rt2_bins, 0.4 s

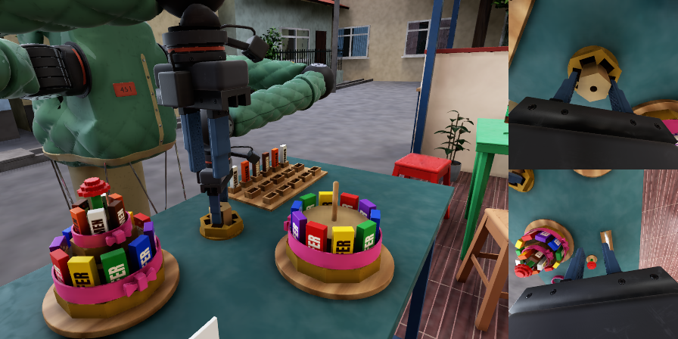R 792 -352 267, 1 1 -100, 100 -5 1, 32. L 593 -129 46, 0 0 -100, 44 -90 0, 56. Base. Camera 1057 -617 391, -56 76 -34, 81 58 -4

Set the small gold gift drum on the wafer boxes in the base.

0 128 128 128 128 128 128 181 128 128 128 128 128 128 139 128 128 128
